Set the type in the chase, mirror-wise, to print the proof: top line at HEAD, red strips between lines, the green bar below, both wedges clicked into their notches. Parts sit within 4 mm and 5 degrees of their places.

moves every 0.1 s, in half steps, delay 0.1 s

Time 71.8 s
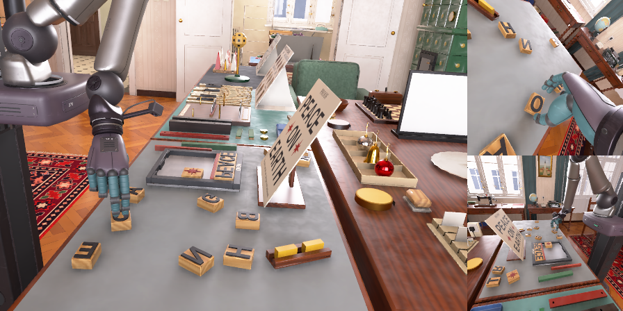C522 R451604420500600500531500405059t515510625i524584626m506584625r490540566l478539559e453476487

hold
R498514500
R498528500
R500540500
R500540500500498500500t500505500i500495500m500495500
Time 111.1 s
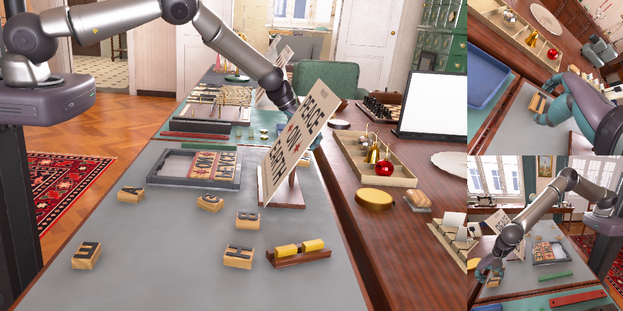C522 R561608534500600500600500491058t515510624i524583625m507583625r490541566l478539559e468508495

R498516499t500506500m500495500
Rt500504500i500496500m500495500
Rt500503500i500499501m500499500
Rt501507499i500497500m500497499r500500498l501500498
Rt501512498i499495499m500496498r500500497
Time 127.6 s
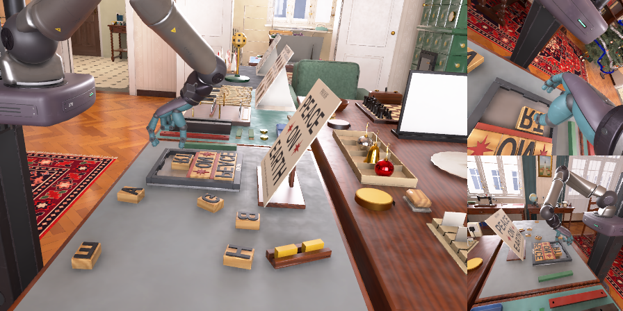C522 R462597496500600501402500519059t515510624i524584626m507584625r490540566l479539560e451494435

B497487500
B493473500
B490459500
R496498493500500500500 B487447501
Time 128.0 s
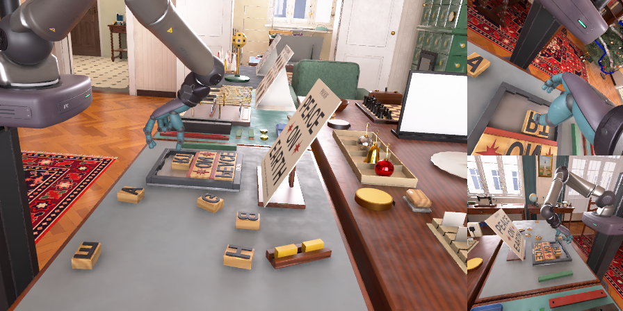C522 R461598492500600500402500519059t515510624i524584626m507584625r490540566l479539560e450494430

B486440501
B485438501
B486441500
R499500502 B487447500
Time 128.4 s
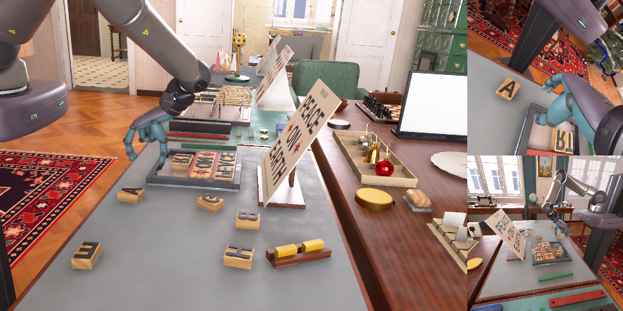C522 R453597465500600500402500519059t515510624i524584626m507584625r490540566l479539560e443494407

B490456500
B493469501
B496484500
hold
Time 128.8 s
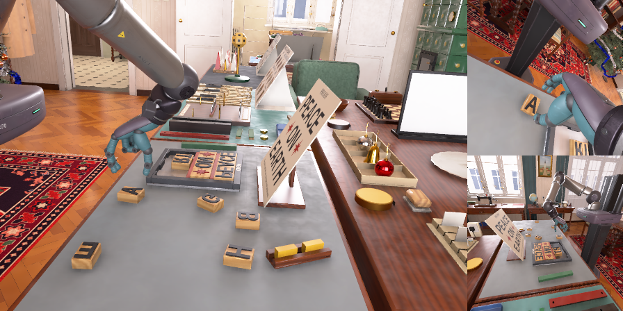C522 R449597448500600501402500519059t515510624i524584626m507584625r490540566l479539560e438494389

hold
hold
hold
hold
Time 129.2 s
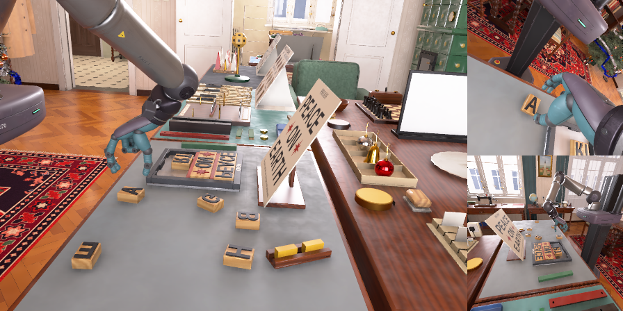C522 R449598449500600500402500519059t515510624i524584626m507584625r490540566l479539560e438494388

hold
hold
R498514499
R498530499
R498548499
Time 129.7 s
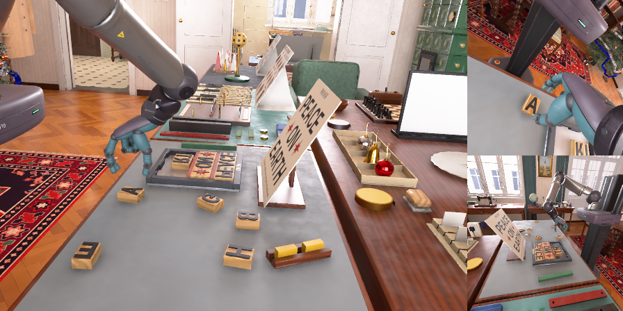C522 R449598449500600500402500519059t515510624i524584626m507584625r490540566l479539560e438494388

R498556499
R498556499
R498548499t500505500i500495500m500495500
R498534499
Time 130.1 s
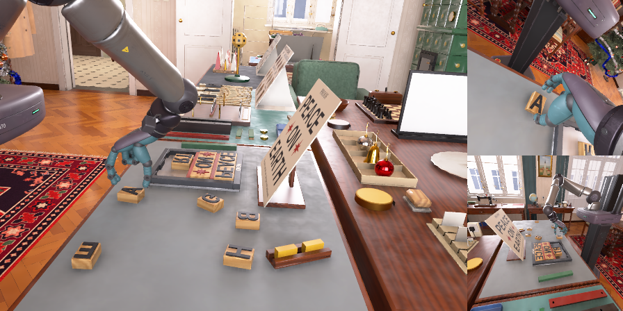C522 R449606448500600500402500519059t515510624i524584626m507584625r490540566l479539560e441500388

Rt500505500i500495500m500495500
Rt500504500i500495500m500495500
Rt500504500
Rt500503500i500499500m500499500l500500499
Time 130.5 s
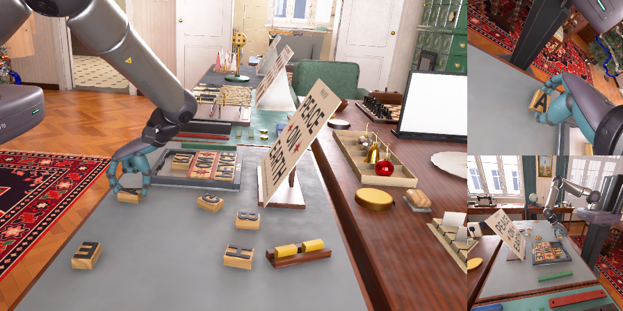C522 R449610448500600500402500519050t515514624i524579626m507579625r490540566l479539560e442502389

Rt501508499i500498499m500498499r500500498l500501498
Rt501512498i499496499m500496499r500500497l501500497
Rr500500497l501501497
R498488500t501511499i499493500m499494499r500500497
R498464500r500500497l501501498
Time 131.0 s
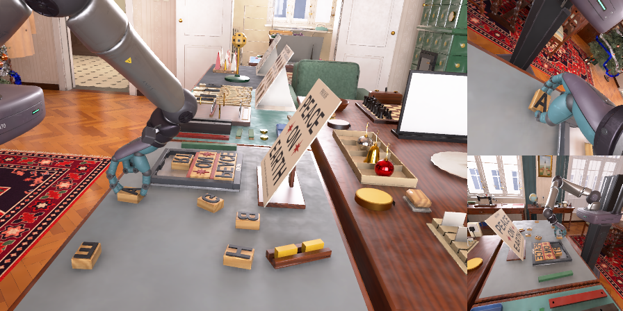C522 R449610448500600500402500519047t515516624i523578625m507578625r490540563l479540557e442502389

R501440504502512500500t500511499i500493499r500500497l500500498
R507424511502532500500r500500497l500500498
R513432522500556500500
R521454530500576500500m500495499r500501498l500501498
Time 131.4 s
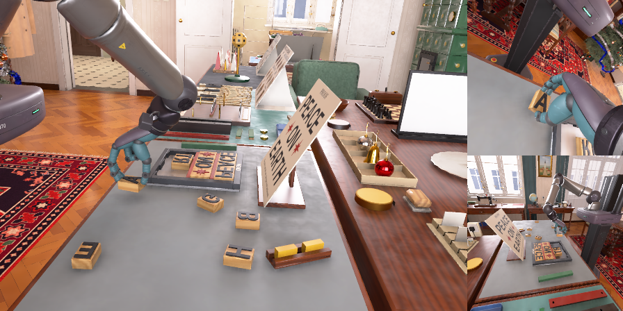C522 R449602449500600501404500527047t515515624i524577625m506577625r490540559l479540554e439497387

R525478537500590502500
R526492539502596501500
R526496541502600501500t501512498r500501499l500501498
R526498541502600500500
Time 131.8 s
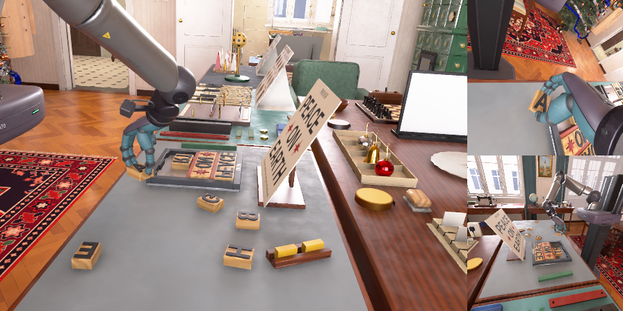C522 R453598455500600501427500568047t515515624i524577625m506577625r490541558l478541552e434493384

R526498541500600500500
R526500539500600500500r499501499
R526500539502600500500
R526500539501600498500
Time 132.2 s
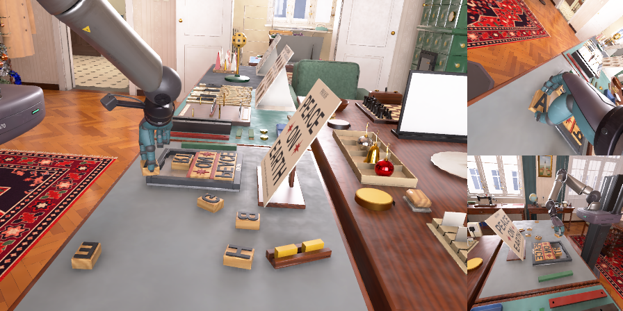C522 R458597462500600500473499596047t515516624i524577625m506577625r490542556l478542551e430489382

R526498541501600498500
R526498541500600498500
R526498541500602498500
R526498541500602498500
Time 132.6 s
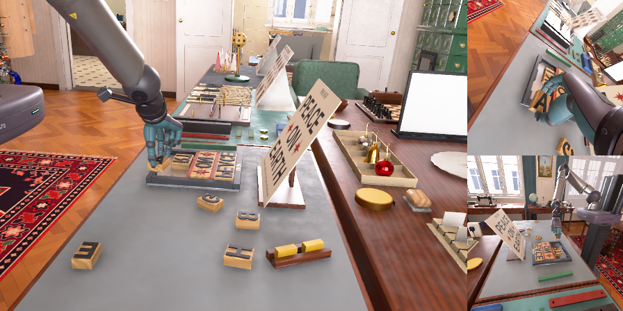C522 R462597468500600501527499596047t515516624i524577625m506577625r490542556l478542551e429481388

R526498541500600498500
R526498541500600498500
R526498539500600498500e511460652
R526498539500600498500e507472652
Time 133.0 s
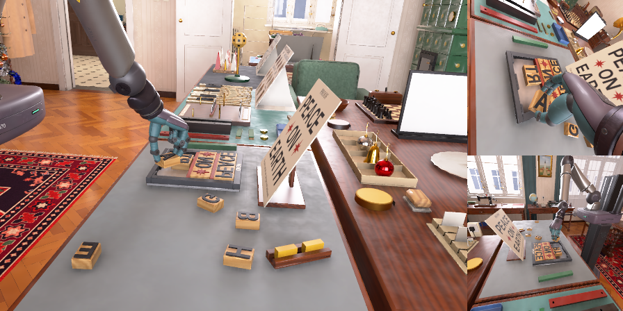C522 R466598475500600501574500568047t515516624i524577625m506577625r490542556l478542551e431472408

R526496539498600499500e503484645
R526496539498598499500e501494637
R520504534498586499500e506508616
R512518526498566499500
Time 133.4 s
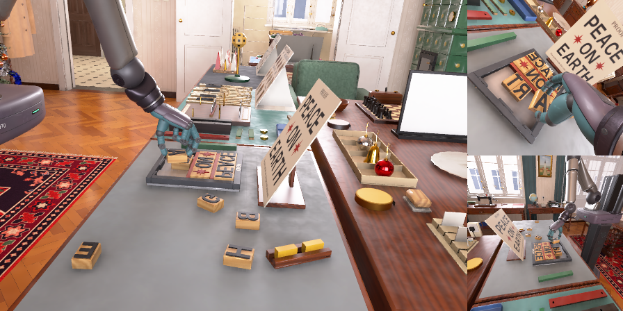C522 R471597482501600501598499520047t515516624i524577625m506577625r490542556l478542551e432468430

R506524515498542500500
R502518508498522500500
hold
hold
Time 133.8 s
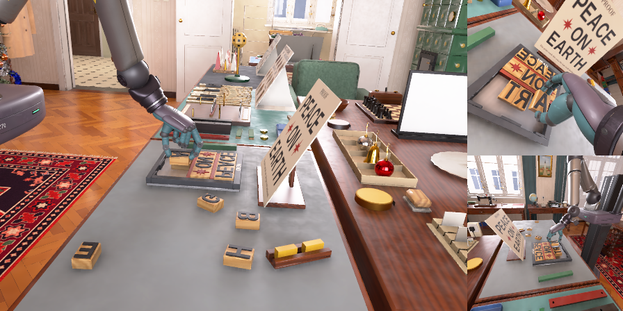C522 R473600484500600500600500496047t515516624i524577625m506577625r490542556l478542551e434471441

hold
hold
R497506497
R497512497498500500500
R497524497
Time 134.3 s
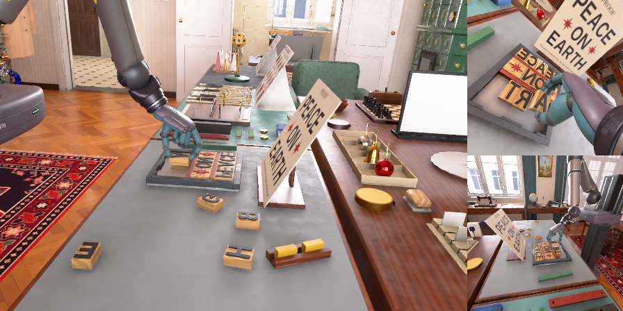C522 R473601485501600499600499495047t515516624i524577625m506577625r490542556l478542551e435472442

R495530497500500498500
R493532497499500488500
R489526498499500480500
R488516503499500478500
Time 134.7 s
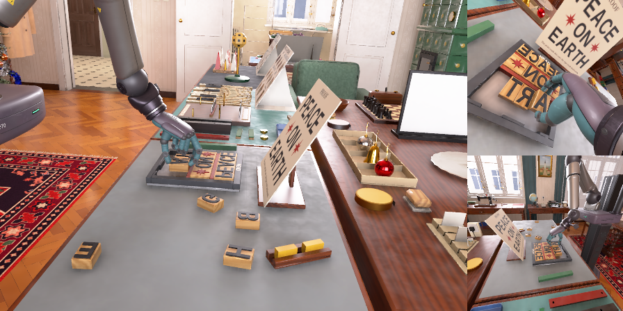C522 R472606484503600499600497495047t515516624i524577625m506577625r490542556l478542551e438475443

R491508504499500480500t500509499i499496500m500496499
R493504504500500484500t500503500i500499500m500499500
R494502501501500487500t500499500i500501500m500501500
Rt500497500i500503500m500503500
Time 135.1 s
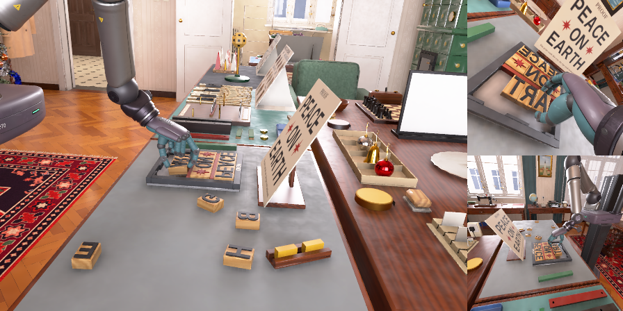C522 R471607485514599498599486495048t515515624i523578625m506578625r490542556l478542551e440480447

Rt500496500i500504500m500504500
hold
Ri500502500m500502500r500500503l500498504
Rr500499504l500499503
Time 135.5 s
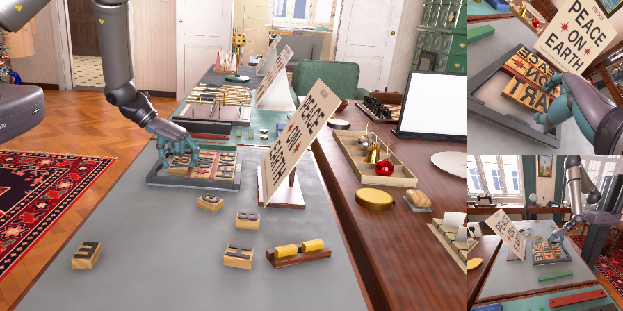C522 R471607485516599499599484495056t515511624i524581625m506582625r490542556l478542551e441481448

Rr500500505l501498506
R498486499r500500504l501500503
R497464497r500500503l500500503
R507446476500502500500t500499500i500502500m500502500r500500502l500500502
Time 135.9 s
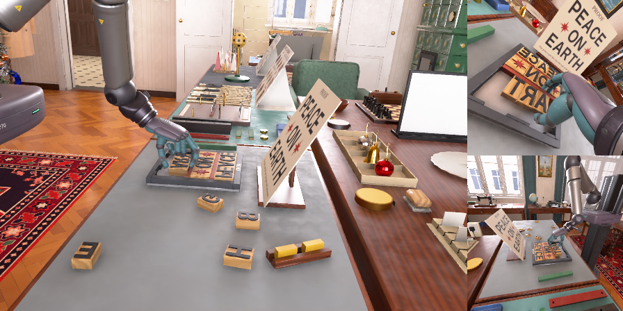C522 R471607485516599499599484495057t515511624i524582625m506582625r490542562l478540556e441481448

R523438441500504502500r500500502
R543450402501504504500
R557468374501506506500r500499501l501500501e472458406
R562486358502506508500r500499501e481474402
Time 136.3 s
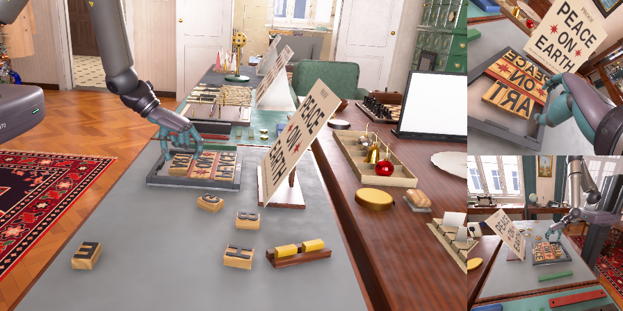C522 R475598476515599498599485493059t515510624i524584625m506584625r490542564l478540558e435472442

R563494354502506508500e484484405
R564498352502506508500r500499501e485490411
R564498352502506508500e485494417
R564500352502508508500l500499501e488500421
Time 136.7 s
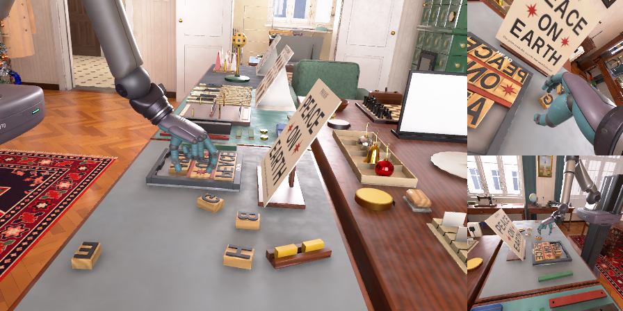C522 R486598454510599499599490490059t514510624i524584625m506584625r490540566l479540559e432468427

R564500352501508506500
R564500352501506506500
R564500350501506506500
R564498352502506508500
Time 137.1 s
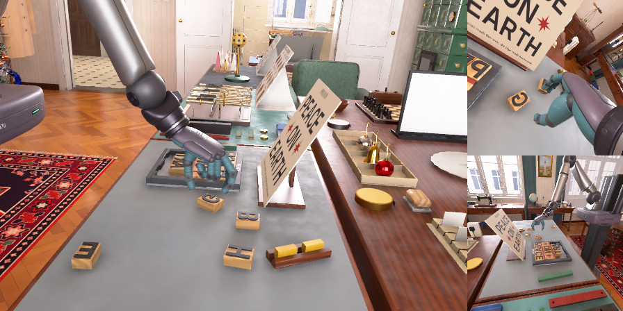C522 R496598430506600500599494486059t514510624i524584625m506584625r490540566l479539560e430469415

R564498352502508508500
R563500354501508506500
R561504356501506506500
R552516379501506504500
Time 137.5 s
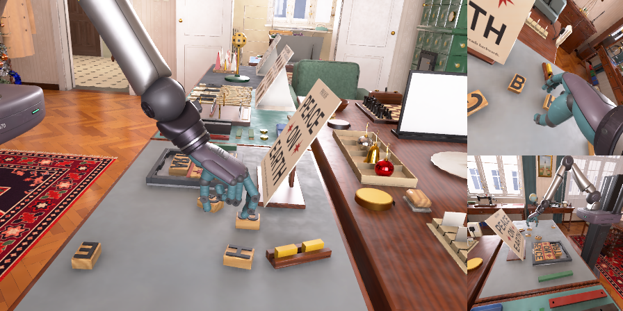C522 R506598407502600500598498483059t514510624i524584625m506584625r490540566l479539560e431472407

R534534418
R517540459500502502500
R505530485
hold
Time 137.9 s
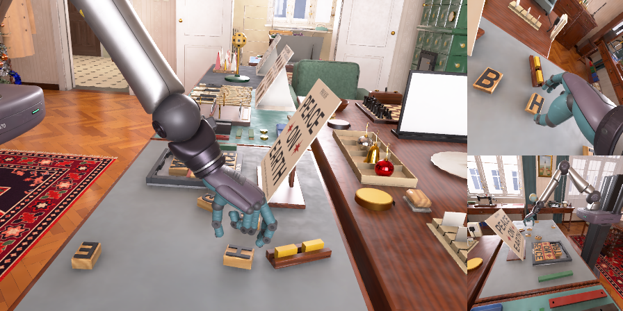C522 R512603394500600501598500481059t514510624i524584625m506584625r490540566l479539560e434478401

hold
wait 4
R499498502
hold
hold
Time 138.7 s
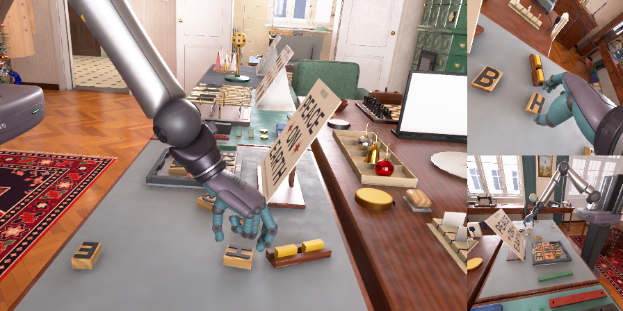C522 R512604394500600501598500481059t514510624i524584625m506584625r490540566l479539560e435480400

hold
R498510500
R498524499
R498534499
R498534499t501505500i500495500m500495500
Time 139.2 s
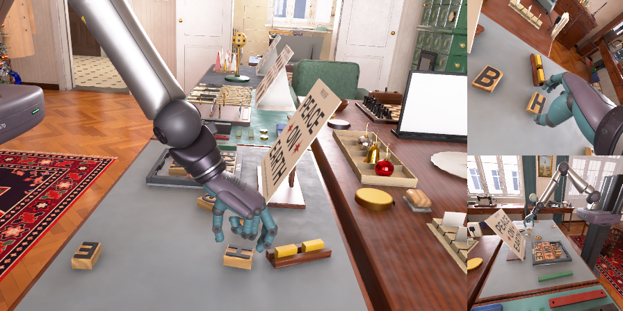C522 R512605394500600501598500481059t514510624i524584625m506584625r490540566l479539560e435480400

R496524499
R498514500t500505500i500495500m500495500
R498506500500498498500t500504500i500495500m500495500
Rt500504500
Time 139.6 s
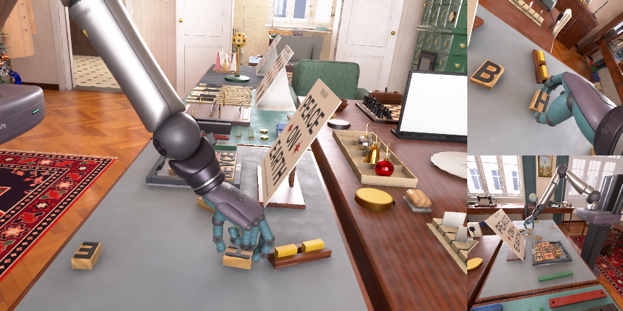C522 R512610394500600501598500481050t515514624i524579625m506579625r490540566l479539560e437484397

Rt500503500i500499500m500499500
R498500500500500500500t501508499i500498499m500498499r500500498l500501498
Rt501512498i500496499m500496498r500500497l501500497
Rr500500497l501501497
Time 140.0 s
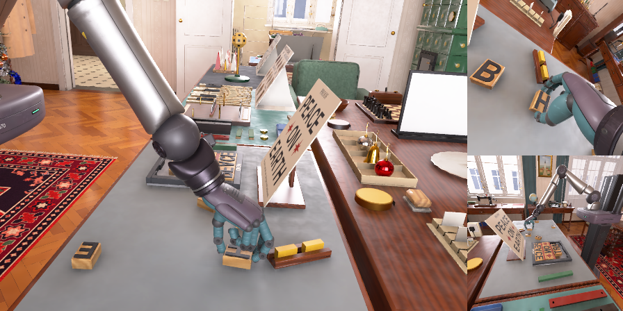C522 R512610394500600501598500481048t515515624i524578625m506578625r490540566l478539559e436484396

Rt500512499i499493500m500494499r500500497l501501497
R498486499t500511499r500500497
R498462499r500500497l500500498
R493438512500488500500r500500497l500500498
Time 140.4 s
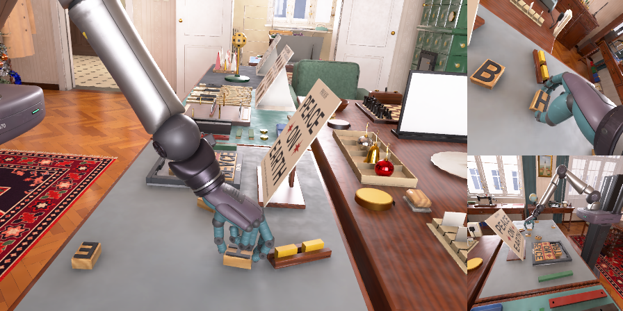C522 R512610394500600501598500481047t515516624i523577626m506578625r490540561l479540555e436484396

R484424539500468500500
R474432572500444500500i500494499r500501497l500501498
R467456596500424500500
R462478611500410500500
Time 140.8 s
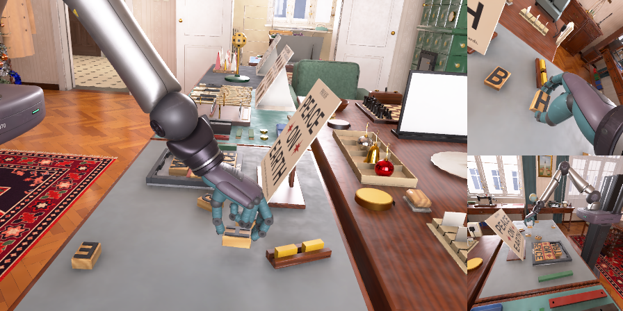C522 R510600399500600501600500494047t515516624i523577626m506577625r490540558l479540553e431477396

R460490620500402498500t501512498r500501499l500501499
R459494623501400498500e486536440
R457496625501400498500e498540457
R457498625502400500500r500501499l500500499e512542473
